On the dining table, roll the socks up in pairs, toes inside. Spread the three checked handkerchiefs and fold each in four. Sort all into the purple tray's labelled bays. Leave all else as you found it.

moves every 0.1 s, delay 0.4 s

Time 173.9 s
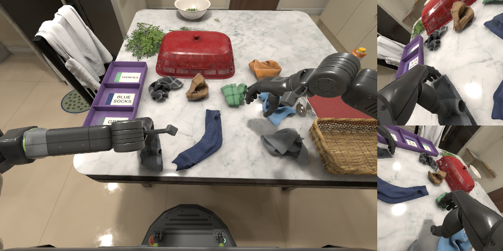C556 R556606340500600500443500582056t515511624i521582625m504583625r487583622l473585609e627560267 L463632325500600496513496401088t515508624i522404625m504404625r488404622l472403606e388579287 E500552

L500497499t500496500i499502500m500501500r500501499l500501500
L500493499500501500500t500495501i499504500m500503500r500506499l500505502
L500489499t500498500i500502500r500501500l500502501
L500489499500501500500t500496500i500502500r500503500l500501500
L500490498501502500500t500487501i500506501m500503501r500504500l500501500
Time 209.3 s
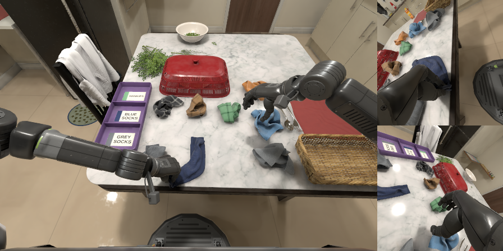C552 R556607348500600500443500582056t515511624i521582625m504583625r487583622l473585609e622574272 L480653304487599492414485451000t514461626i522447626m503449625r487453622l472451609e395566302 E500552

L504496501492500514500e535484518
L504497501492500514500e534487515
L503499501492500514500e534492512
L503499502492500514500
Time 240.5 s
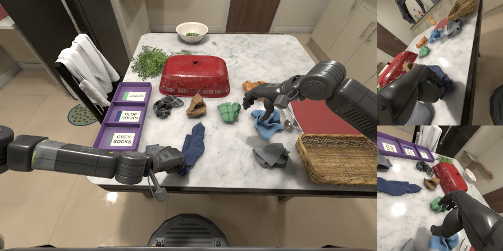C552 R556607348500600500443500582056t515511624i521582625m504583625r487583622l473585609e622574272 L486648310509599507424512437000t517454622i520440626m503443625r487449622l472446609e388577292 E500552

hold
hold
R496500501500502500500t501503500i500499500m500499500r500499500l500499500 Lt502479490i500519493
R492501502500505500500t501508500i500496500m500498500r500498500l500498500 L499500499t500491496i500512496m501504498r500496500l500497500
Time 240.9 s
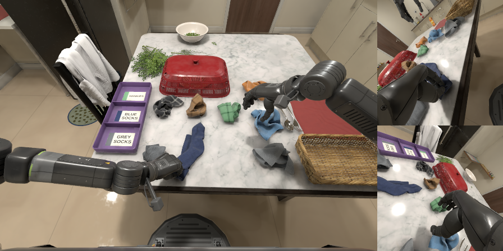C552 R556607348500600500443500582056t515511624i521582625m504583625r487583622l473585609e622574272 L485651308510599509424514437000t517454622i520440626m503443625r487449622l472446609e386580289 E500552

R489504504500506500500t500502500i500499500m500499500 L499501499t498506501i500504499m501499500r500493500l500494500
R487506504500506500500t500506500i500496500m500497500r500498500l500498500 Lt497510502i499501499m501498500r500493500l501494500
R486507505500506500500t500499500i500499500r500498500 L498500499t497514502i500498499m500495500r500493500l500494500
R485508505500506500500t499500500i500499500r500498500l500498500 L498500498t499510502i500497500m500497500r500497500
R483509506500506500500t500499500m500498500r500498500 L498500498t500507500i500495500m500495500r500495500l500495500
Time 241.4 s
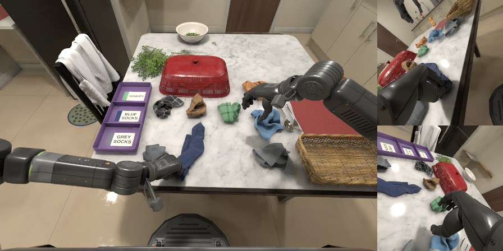C552 R554608348500600500446500584052t515514624i521580625m504582625r488582622l473583609e621575273 L484651308510599509424514437000t518454622i522441626m503444625r487448622l472446609e386580288 E500552

R482511506500507500500t500501500i500499500m500498500r500498500l500498500 L498500498t500502500m500497500
R481512507500507499500t500504500i500498500m500499500 L498499498t500503500i500496500m500496500r500495500l500495500
R481512507500507500500t500502500m500498500r500498500l500498500 L498498498i500497500
R478514508500508500500t500503500i500498500 L498495497499500500500t500504500i500496500m500496500r500496500l500496500
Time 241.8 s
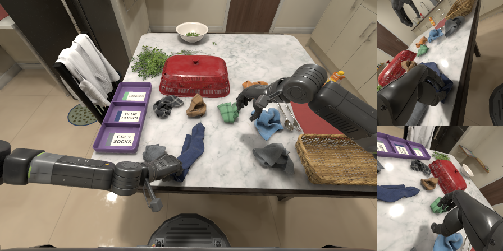C552 R548611351500600500454500589048t515516624i521578625m504579625r488579622l473581609e616580279 L484652308510599509424514437014t515468625i521440625m504439625r487439621l472438609e385581288 E500552

R475517509501510500500t501508499i500495500m500497500r500497500l500498500 L497490497499500501500t500502500r500498500e498490504
R471520511501511500500t500501500i500499500m500499500r500498500 L497484496499500502500t500504500i500496500m500496500r500496500l500496500
R470523511500511500500t500505499i500497499m500498499r500498500l500498500 L496479496498500502500r500498500
R471523510500511500500t499497500i499500500m500498500 L496477496498500502500t500505500i500495500m500496500r500495500l500495500
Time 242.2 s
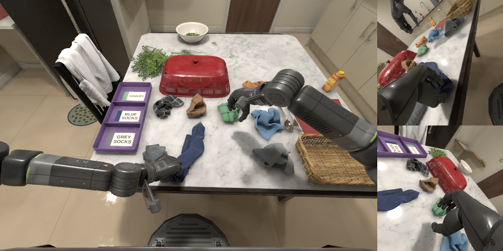C552 R541617354500600499463501593043t515518624i521576625m504577625r488577622l473579609e609585284 L483651307510599509424514437021t515472624i521435625m504435625r487434622l472432609e385580287 E500552

R474522509501511499500t500498500i500499500r500499500 L495477498498500502500t500503500i500498500m500498500r500498500l500498500
R478520507501509499500r500499500l500499500 L493479498499499502500t500503500i500497500m500497500r500497500l500497500
R481518506500508500500r500499500 L490482499499498502500
R484516505500507500500 L486484500499498501500
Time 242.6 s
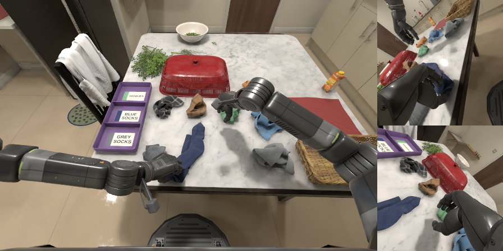C553 R529626359500600499478501598035t515523624i521573625m504574625r488575622l472577609e596593290 L482645305508599506424510436030t515475624i521431625m504431625r487430622l472428609e383574289 E500552

R485516505500506500500r500499500l500499500 L482484501498498501500t501501500
R485516505501506500500t500504500i500498500m500499500 L477484501498498501500e482477484
R486515505501506500500t500501500i500499500 L473484501499498502500t500501500m500499500r500499500l500499500e481476480
R487514504500507500500t500503500i500498500m500499500 L470485501499498502500t500501500
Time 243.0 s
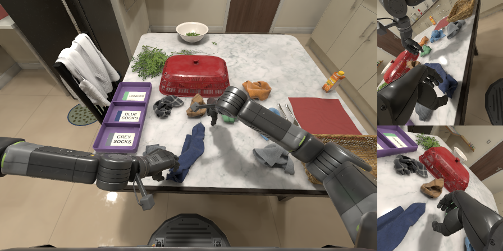C553 R520634362500600499491501600037t515521624i521573625m504573625r488574622l472576609e586598293 L478637305505600505425507435036t514479624i521427625m504427625r487427622l472425609e380568287 E500552

R489513503500507500500t500499500i499500500r500499500l500499500 L467485501498498502500i500499500
R490513503501506500500i500501500e485503503 L463486503498498502500
R492512502501506500500t500499500i501500500 L461486503499498502500t500501500r500499500
R494511502500507500500i501500500m500499500 L458487504499498501500
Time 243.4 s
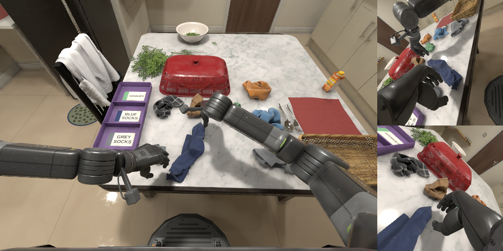C553 R514641364500600500500500600034t515523624i521571625m504572625r488573622l472575609e578601294 L468631306504600503426505433038t515479624i521427625m504427625r487426622l472424609e372559279 E500552

R496510500500506500500 L460488504499498501500
R498506499i499500500 L475492503499499501500
L491496501
R502500500500501501500
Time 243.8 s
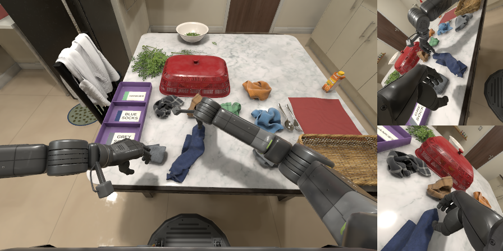C553 R510647366500600500509500600035t515522624i521571625m504572625r488572622l472574609e572602295 L453625307501600501428502430039t515480624i521426625m504426625r487425622l472424609e364551261 E500552

hold
R501499500500500500500
hold
hold
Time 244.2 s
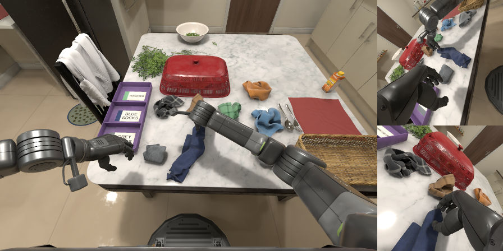C552 R509649366501600500513500599034t515522624i521571625m504571625r488572622l472574609e571603295 L444623308501600500429501430039t515481624i521426625m504426625r487425622l472424609e362550254 E500552

L502500499
hold
hold
hold
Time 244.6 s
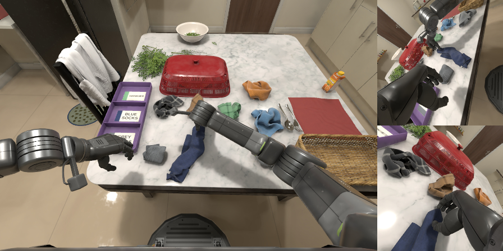C552 R509649366500600500514500599034t515522624i521571625m504571625r488572622l472574609e571603295 L443623308500600500429500430039t515481624i521426625m504426625r487425622l472424609e362550253 E500552

R501505500
R501512501m500501500
R501515501
R501513501500501501500
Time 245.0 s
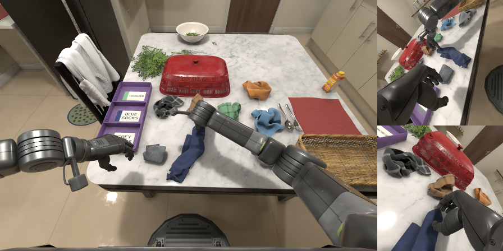C552 R509649366500600500514500599034t515522624i521571625m504571625r488572622l472574609e571603295 L444623308500600500429500430039t515481624i521426625m504426625r487425622l472424609e362551254 E500552

R502508500
hold
R501500500
hold
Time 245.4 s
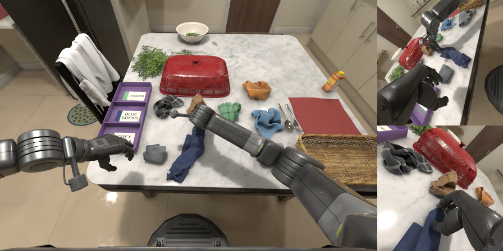C552 R509654367500600500514500599034t515522624i521571625m504572625r488572622l472574609e570604294 L444623308500600500429500430039t515481624i521426625m504426625r487425622l472424609e362551254 E500552

hold
Rt500502500i500499500r500496500l500496500
R501501500t500510498i500495499m500498499r500495500l500495500
Rt501518496i500491498m500495499l500495500
R501502499t501519495i500490498m500494499r500497500
Rt501511498r500497500l500497500
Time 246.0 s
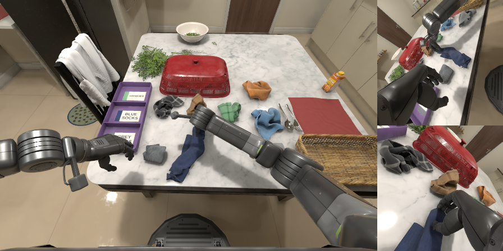C552 R510655367500600500515500599034t515522624i521571625m504572625r488572622l472574609e570605294 L444623308500600500429500430039t515481624i521426625m504426625r487425622l472424609e362551254 E500552

R501502499t500501500i500498500r500496500l500496500
Rt499495502m500499501r500496500l500496500
R501502499500500500500t499494502i500502501r500497500l500497500
Rt500494502r500498500
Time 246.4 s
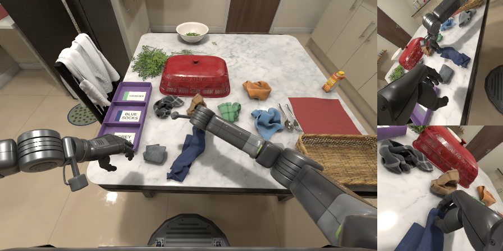C552 R510656367500600500515500599013t516538621i521563624m504567624r488567622l472569609e570605294 L444623308500600500429500430039t515481624i521426625m504426625r487425622l472424609e362551254 E500552

R501503499t500495502i500502501r500498500l501498500
Rt500495502i500502501r500499500l501499500
Rt500494502i500503501m500501501r500502500l500502500
Rr500504500l500504500
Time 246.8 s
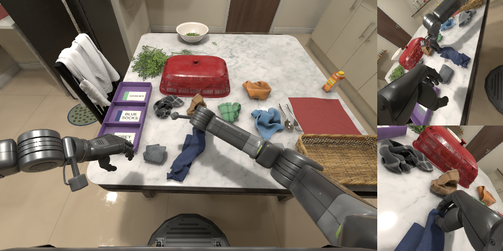C552 R510656367500600500515500599011t515537622i521561624m504565624r488562622l472564609e570605294 L444623308500600500429500430039t515481624i521426625m504426625r487425622l472424609e362551254 E500552

R501503499t499494502r500504500l500505500
Rt500496501i500503501r500499500l500499500
Rt500503500i500499500m500499500r500496500l500496500
Rt501509497i500495499m500498499
R501503499t501513496i500493498m500497499
R501502499t502518493i500491497m500495498r500499500l500499500
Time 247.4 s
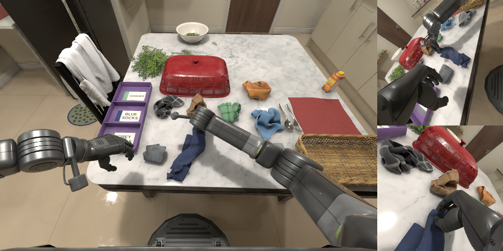C552 R509656367500600500515500599015t515534623i521563625m504565625r488565622l473567609e569605294 L444623308500600500429500430039t515481624i521426625m504426625r487425622l472424609e362551254 E500552

Rt502516493i500491497m500495499l500499500
R501502499t502518492i500489497m500495499r500499500
Rt502519491i499488496m500495499r500498500l500498500
R501503499i499487496m500494499r500498500l500498500
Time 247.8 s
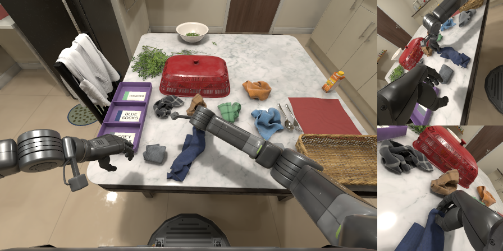C552 R510656367500600500515500599005t516541621i521559624m504563624r488561622l472563609e569605294 L444623308500600500429500430039t515481624i521426625m504426625r487425622l472424609e362551254 E500552

Rr500498500l500498500
Rt503520490i500486495m500494498r500498500l500498500
Rt503521490i500486495m500494498r500498500l500498500
Rt503522490i500485495m500493498
R501503499t503522489r500499500
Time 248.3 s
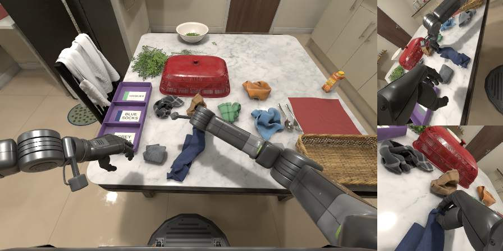C552 R509656367500600501515499599001t516543621i520559624m504559624r488558622l472560609e569605294 L444623308500600500429500430039t515481624i521426625m504426625r487425622l472424609e362551254 E500552

Rt503523488m501493497r500498500l500499500
Ri499484494m501493497l500498500
hold
Rt502524488
Rm500492497
R501499500500500500500r500499500
R500493498i498483494
R500486495499500500500l500499500
R500479493t502524488
R500475491t503525488i500482493m501492497r500499500
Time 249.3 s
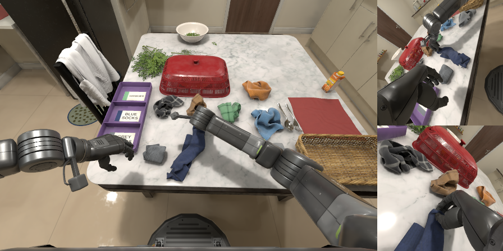C552 R510656367500600501515499599000t517543622i522559625m504558625r488555622l472556609e569605294 L444623308500600500429500430039t515481624i521426625m504426625r487425622l472424609e362551254 E500552

R500473490
R499472489499499499500t503525487l500499500
R498472487t502526487i499481492m501491496r500499500
R497470485500500500500e503493505
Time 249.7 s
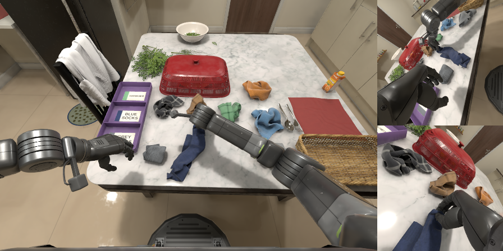C553 R509651365500600500515500599000t516543622i520559625m504557625r488554622l472555609e571605294 L444623308500600500429500430039t515481624i521426625m504426625r487425622l472424609e362551254 E500552

R497469482e503493505
R496467480r500499500
R494467478t502526486l501499500
R494466476
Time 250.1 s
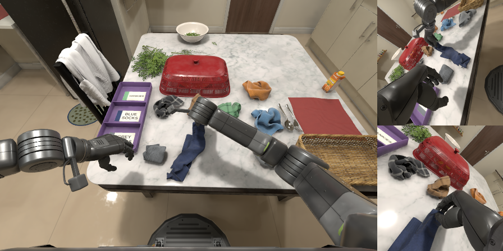C552 R508638360500600499514501599000t517544623i523559626m504558625r488552622l472554609e573602295 L444623308500600500429500430039t515481624i521426625m504426625r487425622l472424609e362550254 E500552

R494467476
R495467477
R496469478499499500500
R496469478498498500500e493487512
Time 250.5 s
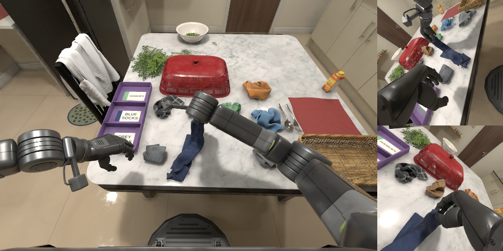C552 R506625352500600500514500599000t517544623i524558626m505558625r488551622l472554609e572600297 L444623308500600500429500430039t515481624i521426625m504426625r487425622l472424609e362551254 E500552

R495469478498498500500e504466523
R496469478498498500500e512447530
R498470479497498500500e512441527
R498473479e507447521
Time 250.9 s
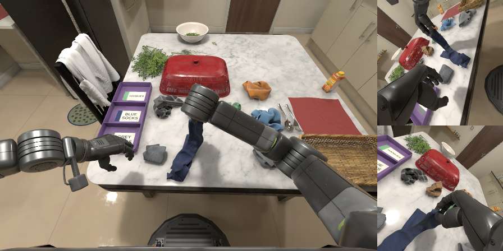C552 R504612342500600499513501599000t517544623i524558626m505558625r488551622l473553609e569597300 L444623308500600500429500430039t515481624i521426625m504426625r487425622l472424609e362551254 E500552

R498474480497499501500e504454515
R499476481497498500500e502462511
R502478482497497500500e503470507
R505481483498496500500e505476504
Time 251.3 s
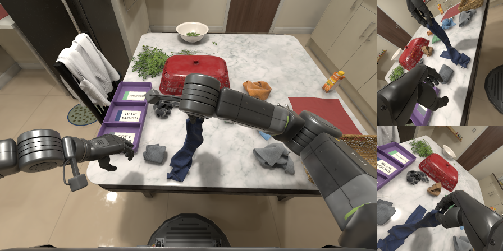C552 R502600333500600497511503599000t517544623i524558626m505558625r488551622l473553609e574576311 L444623308500600500429500430039t515481624i521426625m504426625r487425622l472424609e362551254 E500552

R509483485498496500500e510478501
R512483486498496501500e515476499
R516485487498496501500e519475496
R517487488498496500500e521477495
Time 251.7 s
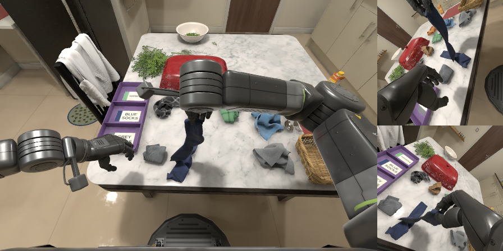C552 R501591326500600494508506599000t517544623i524558626m505558625r488551622l473553609e574565314 L444623308500600500429500430039t515481624i521426625m504426625r487425622l472424609e362551254 E500552

R512491492e514484496
R505497497
hold
hold
